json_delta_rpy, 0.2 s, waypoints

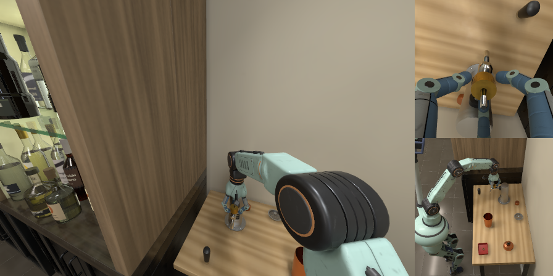R 555 68 202, -1 0 -100, 65 76 0, 42, tips 0 -29 146, 25 14 146, -25 14 146. Camera 67 207 727, 94 -3 -34, -3 -100 0

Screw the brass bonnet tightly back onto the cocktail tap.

{"arm": {"position": {"x": 0.1, "y": 0.0, "z": -0.2}, "rotation": {"roll": 0.0, "pitch": 0.0, "yaw": 27.3}, "grip": 0.19, "thumb": {"thumb_x": 0.0, "thumb_y": 5.5, "thumb_z": -1.0}, "index": {"index_x": -7.0, "index_y": -3.5, "index_z": -1.5}, "middle": {"middle_x": 7.0, "middle_y": -3.5, "middle_z": -1.5}}}
